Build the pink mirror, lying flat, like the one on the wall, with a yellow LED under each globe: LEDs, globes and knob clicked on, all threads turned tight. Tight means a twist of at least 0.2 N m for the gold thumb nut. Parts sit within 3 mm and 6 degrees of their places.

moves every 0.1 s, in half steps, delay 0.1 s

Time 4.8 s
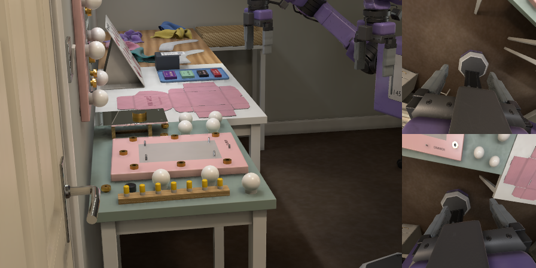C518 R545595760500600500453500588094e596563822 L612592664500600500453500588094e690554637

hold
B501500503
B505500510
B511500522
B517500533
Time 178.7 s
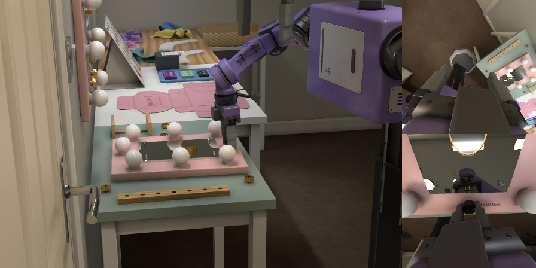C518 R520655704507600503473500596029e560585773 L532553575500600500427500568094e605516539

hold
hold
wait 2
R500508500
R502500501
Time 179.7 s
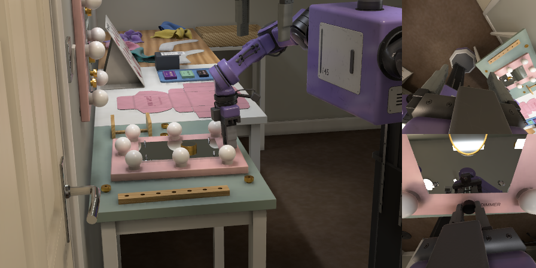C518 R520655704507600502473500596029e560586773 L531553575500600500427500568094e605516539

hold
R502498501500500500514
hold
hold
R500500500
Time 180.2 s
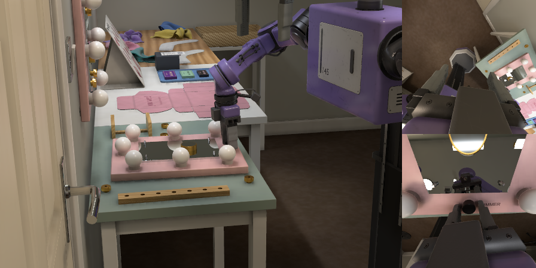C518 R520655704507600503472499596043e560585773 L531553575500600500427500568094e605516539

R498498499
R498482499
R499462498
R495430488
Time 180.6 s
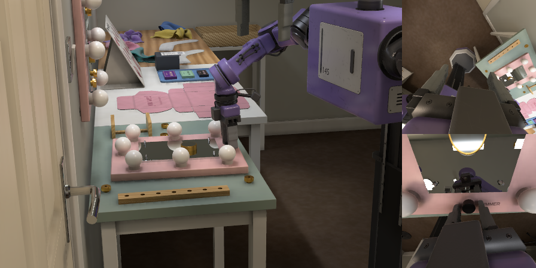C518 R520654704507600502473500596043e560585773 L531553575500600500427500568094e605516539

R486410475
R475410456500488500500
R464426441500478500500
R452452423499466502500
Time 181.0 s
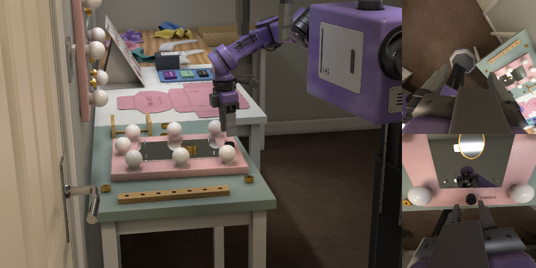C518 R518641700507600502470500595043e550573772 L531553575500600500427500568094e605516539

R444472406497460503500
R449488391497454503500
R460496379495450505500e391406375
R488500377495450505500e409442382
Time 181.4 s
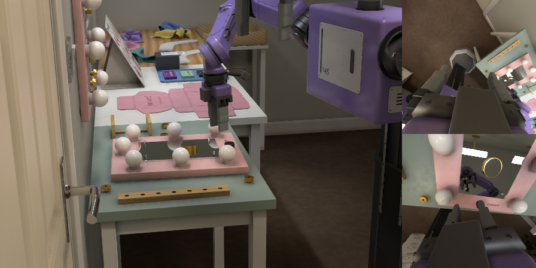C518 R510636686505600504451499587043e530547755 L531553575500600500427500568094e605516539

R514502379493448504500e427464393
R549502387493448502500e441474403
R573502398493450502500e454478411
R588506410493450502500e460488417
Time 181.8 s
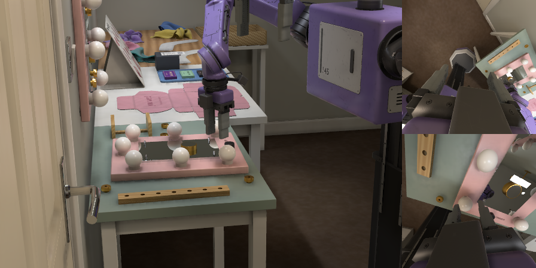C518 R512636668502600503429500570043e520542738 L531553575500600500427500568094e605516539

R587514424495452503500e465494422
R579534436495460503500
R568554448496474501500
R549564464
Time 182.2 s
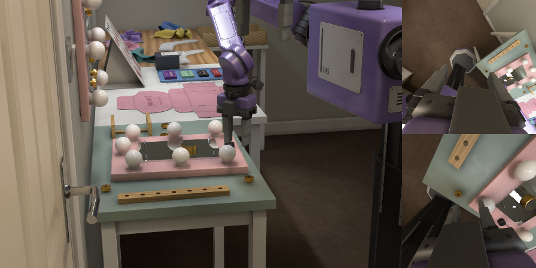C518 R524638657500600501415499553043e515541728 L531553575500600500427500568094e605516539

R529560479498494499500
R513544491
hold
hold
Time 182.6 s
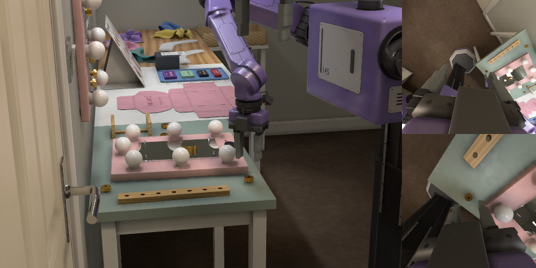C518 R530648652500600501412500548043e511545718 L531553575500600500427500568094e605516539

hold
hold
hold
hold
R500514500e494514498
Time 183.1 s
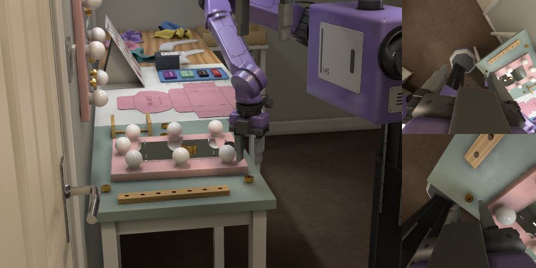C518 R530648652500600500412500548043e511545718 L531553575500600500427500568094e605516539

R499530502e491524495
R499554502e486538484
R499568502e484544481
R500566500
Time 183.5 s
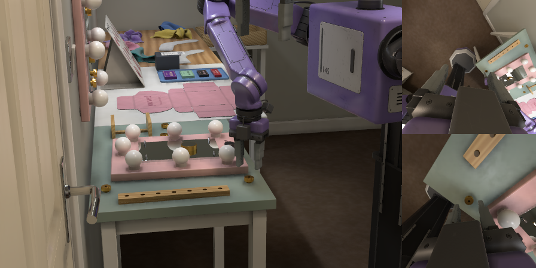C518 R530653653500600500412500548043e510548717 L531553575500600500427500568094e605516539

R502554501
R500534500
R502518501
hold
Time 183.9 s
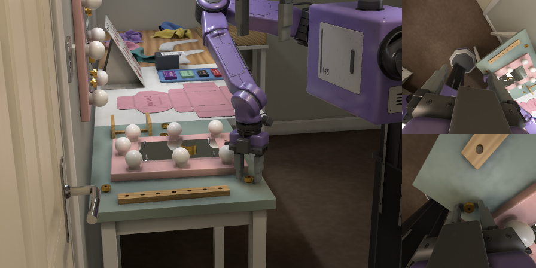C518 R530662653500600500412500548043e508554714 L531553575500600500427500568094e605516539

R500502500499500502460
R500500500500500500460
R500500500500500500469
hold
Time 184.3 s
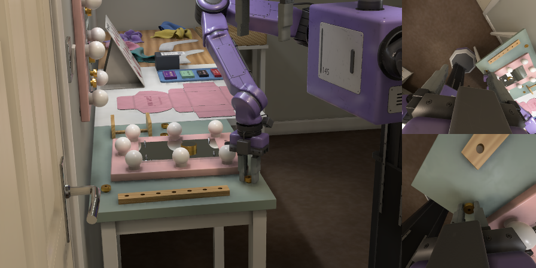C518 R530662653500600500412500548024e508554713 L531553575500600500427500568094e605516539

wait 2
R500482500
R499462502
R497430505e515456535
R492406512500498500500e525444552
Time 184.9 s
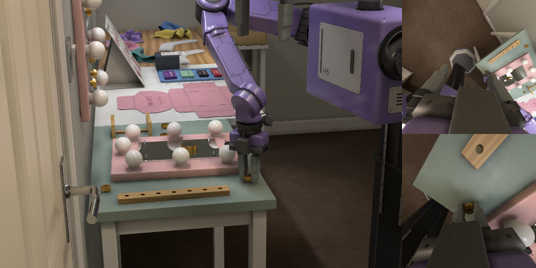C518 R530660653500600500412500548024e508553714 L531553575500600500427500568094e605516539

R485396525500494500500e534444575
R476402541500488500500
R468426551500476500500
R461450560500464500500
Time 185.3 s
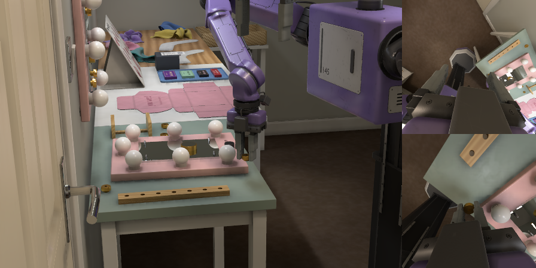C518 R527644657500600500411500545024e514543728 L531553575500600500427500568094e605516539

R454472572502456501500
R449486583502452501500e550536607
R445496589502452501500
R445502591502452501500
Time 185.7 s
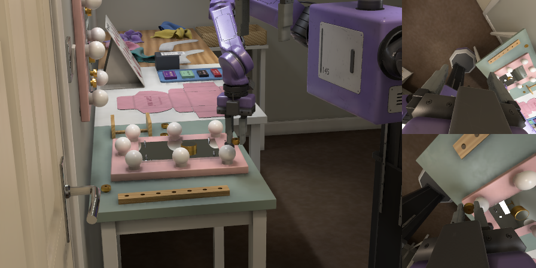C518 R520639668500600499403500523024e522547745 L531553575500600500427500568094e605516539

R449506582502452501500
R456514571502454501500
R460532564502464501500
R464548559500476500500
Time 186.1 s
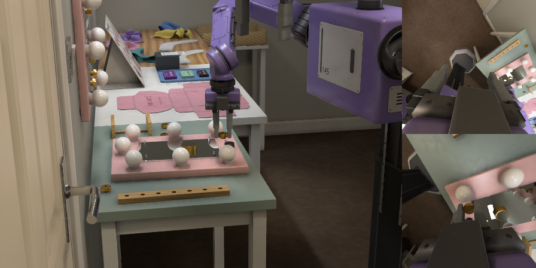C518 R512640680500600500400500498024e530554757 L531553575500600500427500568094e605516539

R473556547
R484554529500494500500
R492538514
hold
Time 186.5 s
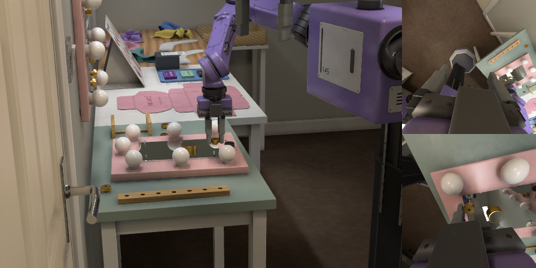C518 R508647687500600499400500490024e532558760 L531553575500600500427500568094e605516539

hold
hold
hold
hold
